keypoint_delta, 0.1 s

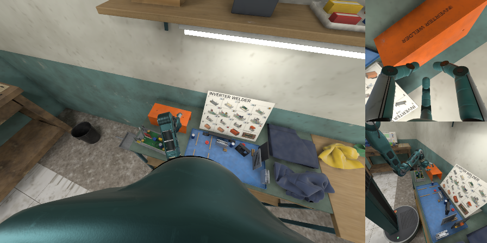R -50 671 453, 4 61 79, -28 -75 60, 35, tips 0 -26 152, 22 13 152, -23 13 152. Base. Camera 843, 0 84 54, 100 0 0

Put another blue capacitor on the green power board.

R514501501522503493546493501t500500500i500500500m500500500
